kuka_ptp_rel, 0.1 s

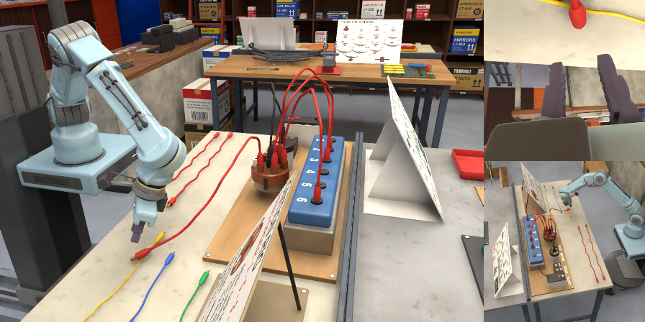R joints 43 51 16 83 -59 77 -62, 494 -370 72, -35 -20 -92, 49 -87 0, 30. Torso joints 438. Base. Camera 943 -998 575, -27 86 -43, 96 29 -3

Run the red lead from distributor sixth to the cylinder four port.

PTP_REL {A1 -0.59, A2 0.84, A3 -0.56, A4 -0.18, A5 -0.77, A6 -0.01, A7 0.07}
